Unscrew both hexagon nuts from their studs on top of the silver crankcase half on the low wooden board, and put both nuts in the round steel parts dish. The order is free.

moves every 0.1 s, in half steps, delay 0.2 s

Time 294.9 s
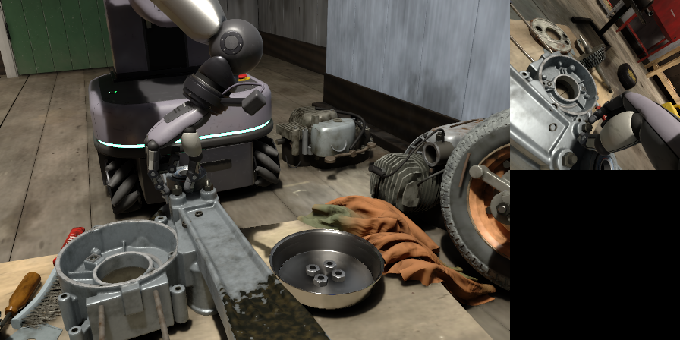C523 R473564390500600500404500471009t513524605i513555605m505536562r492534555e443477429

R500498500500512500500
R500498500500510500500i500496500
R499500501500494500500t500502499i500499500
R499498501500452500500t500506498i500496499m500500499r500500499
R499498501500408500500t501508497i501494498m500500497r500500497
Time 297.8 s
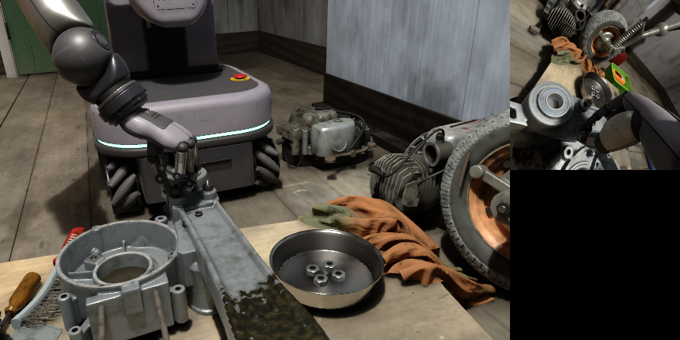C523 R473564390501600500592500461008t513525605i513553605m506538554r492535548e412464427

R494500500500652503500
R497498500499650501500t500499500i499500500m500500502r500499502e598496508
R497498500499650501500i500501500m500498503r500499504
R500498503499652501500i500501500m500498503r500499504
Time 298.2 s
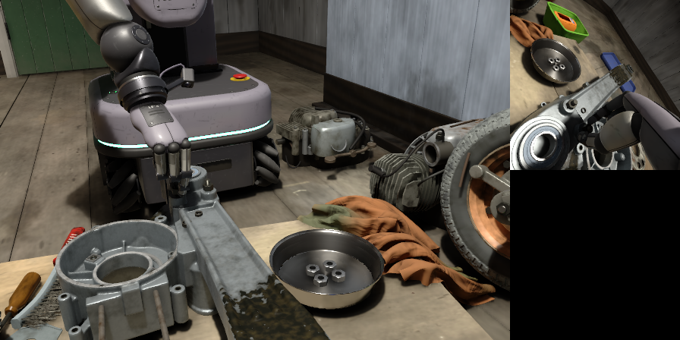C523 R473564390501600500533500406008t513525605i513552605m506538554r492535548e425460429

R501500504500652503500i500501500m500499503r500499504
R503500503501652501500m500499503
R501500504503650500500m500500502r500500502
R501498504503642500500t500500499m500500502
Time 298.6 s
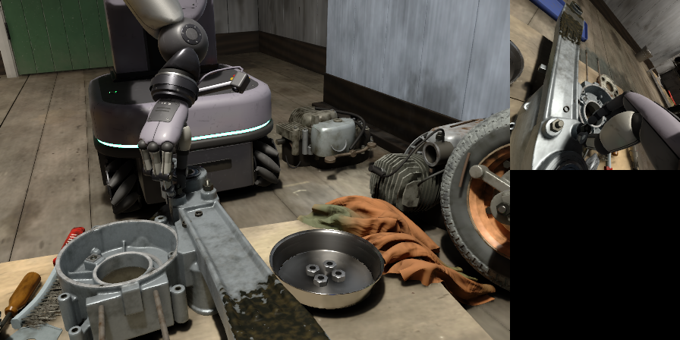C523 R472564390501600499452499412009t513524605i513554605m506536558r492534553e438466429

R500498506503604500500r500500501
R500500506501560501500m500500502
Rr500500501
Rm499501501
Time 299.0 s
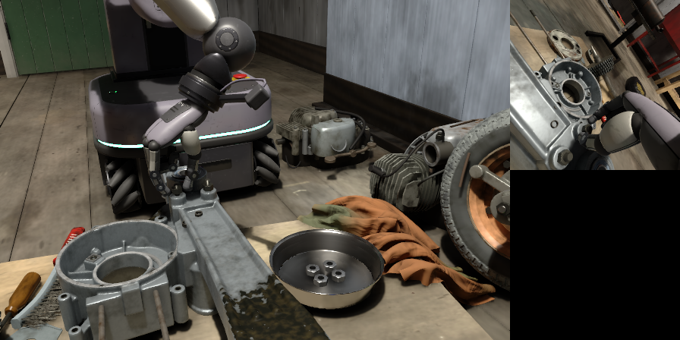C523 R473564390500600500406500466008t513524604i513554605m506535560r492534555e444475429

hold
Rm500501501
Re492504497
Re482512493
R500498500e473526487
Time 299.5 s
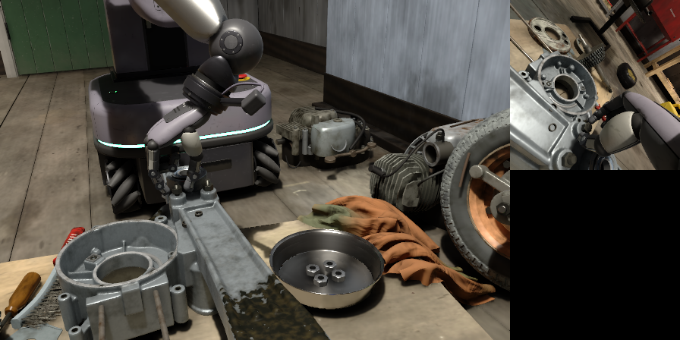C523 R472564390500600500404500471009t513524604i513554605m505536561r492534556e444476429

Re469526488
hold
hold
hold
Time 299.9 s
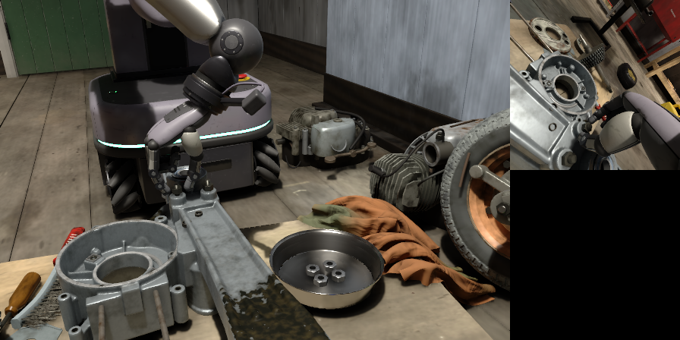C523 R473564390500600500404500471009t513524604i513554605m506536562r492534556e440479427

hold
R500498500500510500500t499503500i500497500
R501498501500518500500t499504500i500496500
Ri500496500
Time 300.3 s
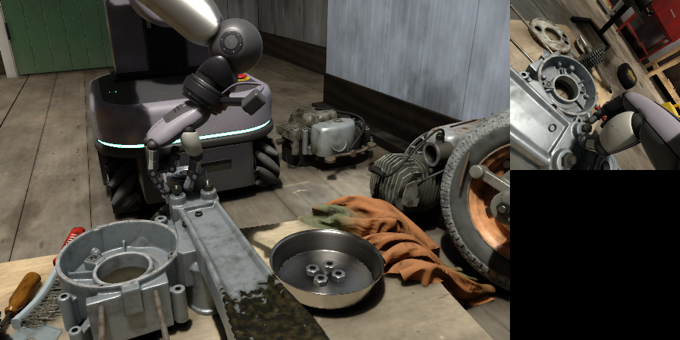C523 R472564390500600500404500472008t513524604i513554605m506536562r492534556e440480427

R500498503500498500500t500503500i500497500
R499498501500454500500t500503500i500501500
R499498501499406499500i501496499r500500499
R499498501500372500500t500505498i501492497m500500498r500500497
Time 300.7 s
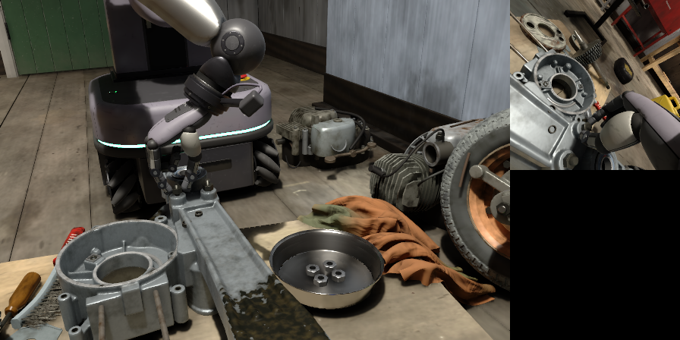C523 R473564390500600500404500472004t513527604i513551606m506536562r492534556e440480427

R497498503500356500500i501493498m500500497
R497498503500352500500t501507498i501493498
R499498501500350500500i501494499m500500497r500500498e415450499
R499498501500350500500t500508498r500500498
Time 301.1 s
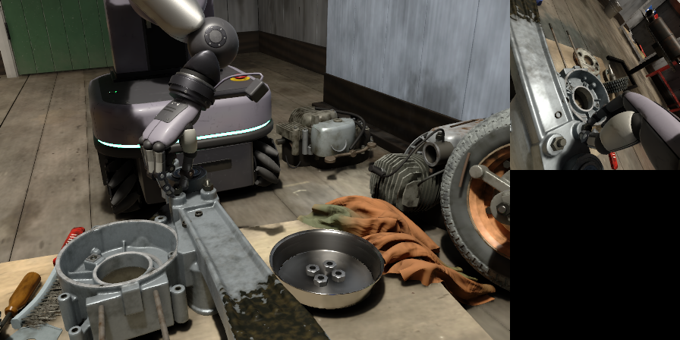C523 R472564390500600500447500415003t513527604i513549605m506536559r492534553e431470426

R499498501499350501500t499507498m500500497r500500498
R499498501499350501500e415482505
R499498499499350501500m500500498r500501498
R499498499500350500500
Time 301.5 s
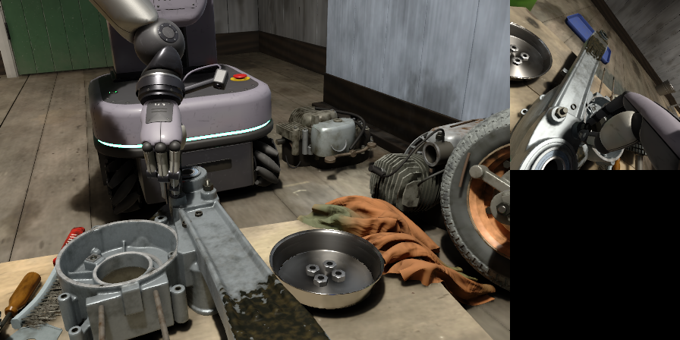C523 R472564390500600500526500404003t514528604i513550606m506537556r492534551e417464427

R499498496500350500500
R499498496500350500500m500501499r500501499
R499498496499350501500
R500498497499350501500e541550485
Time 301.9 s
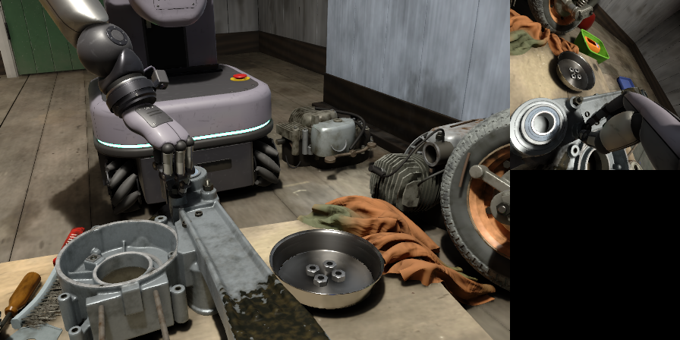C523 R473564390501600500589499454003t513527604i513549606m506537555r492535549e412464427

R500498497499356501500
R500498500500386500500
R500498500500430500500t499505499i501495498
R500498500500506500500t499501500i500498500
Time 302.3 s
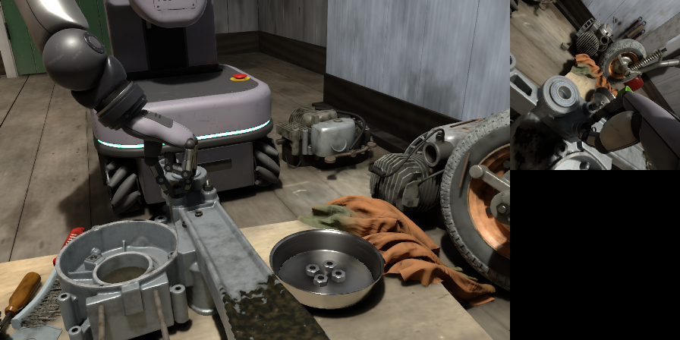C523 R473564390500600499595500531003t514528604i513550606m506538555r492536548e418472425

R500498500500574500500t500499500i500500499
R500498500500624500500t500497500i500501500
R499498501501644499500t501496500i500502500
R499498501501650499500i500502500
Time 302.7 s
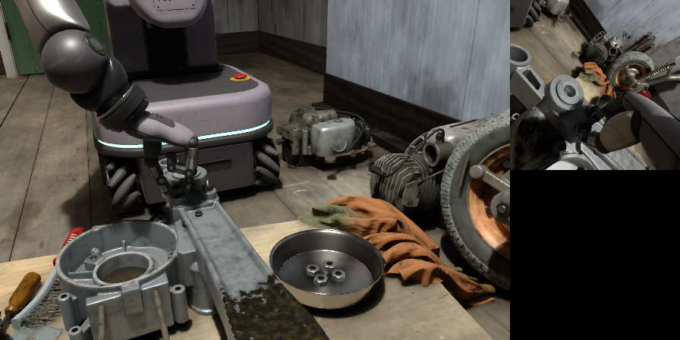C523 R473564390500600499599500512005t513527604i513552606m506538555r492536548e416470426

R497498503500652500500
R497498503500652500500i500502500m500500501r500500501e500488503
R497498503499652501500t499501500m500499504r500499504
R496498501499650501500m500500503r500499504
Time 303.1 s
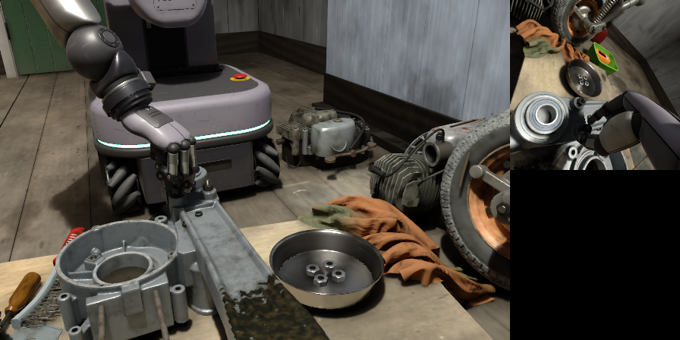C523 R473564390501600500575499434009t514524604i513554606m506538555r492536549e412464428

R497498500500650503500m499501503r500499504e568522492
R497498500500650503500t499500500m499501503r500499503
R499498501499652501500m500500502r500499503
R500500503499652501500m500500502
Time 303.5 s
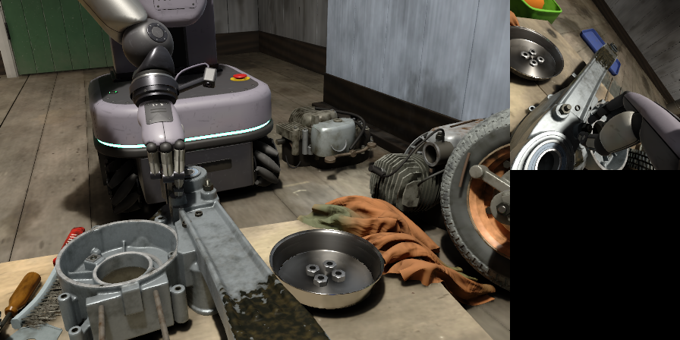C523 R473564390501600500502500400009t513524604i513555606m505538559r492534554e421466426

R500500503499652501500
R500500503501652501500m500500501
R500498506501642501500
R500498506501604501500m500499501
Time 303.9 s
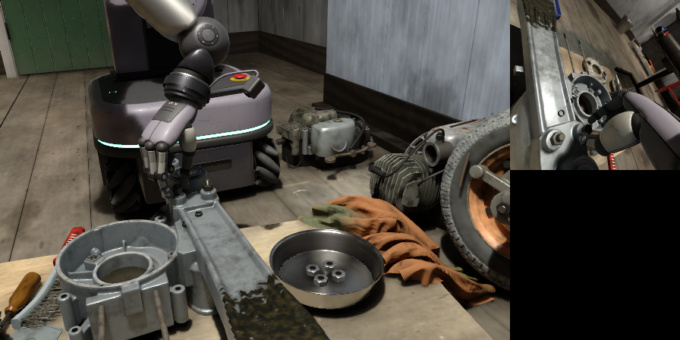C523 R473564389501600499427500431010t512524604i513555606m505538561r492534555e434474426

R501498504500558500500
hold
R500498500500506500500m500500501
hold
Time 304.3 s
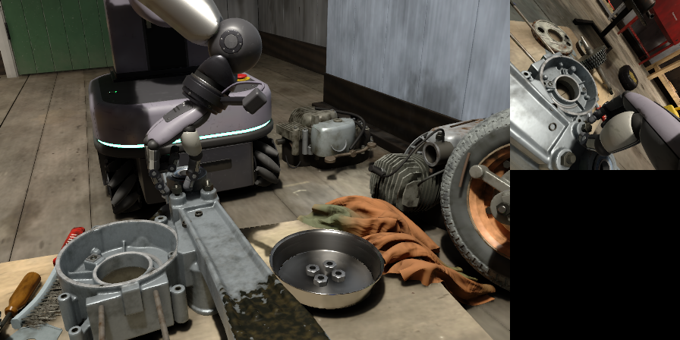C523 R473564390500600500404500470009t513524604i513555606m505537562r492534555e440480427

hold
hold
R500498500500510500500t500504500i500494499
R500498500500516500500
Rt500504500i500495500
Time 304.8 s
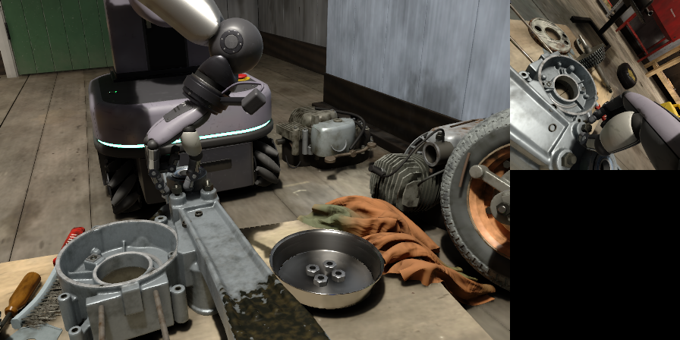C523 R473564390500600500404500471009t513524604i513555606m505537562r492534555e440480427

R500498503500498500500t500501500i500499500
R500498503500454500500t501504498i501495498m500500498r500500499
R497498503499408499500t501506498i501493497m500500497r500500497
R497498503500372500500t500507498
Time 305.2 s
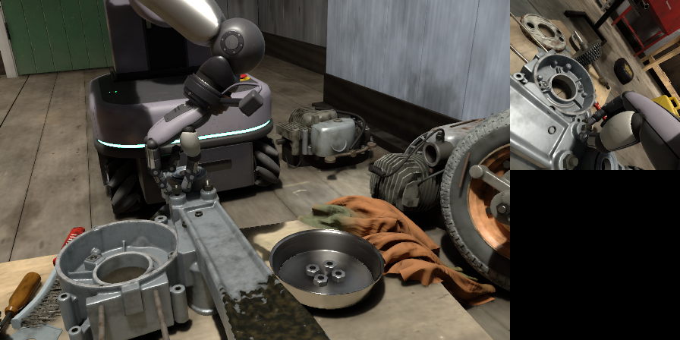C523 R473564390500600500403500477004t512527605i513551606m505537562r492534555e440481427

R499498501500356500500m500500497
R499498501499352501500r500500498
R499498501500350500500m500500497r500500498
R499498501500350500500i501494499r500500498e411464501
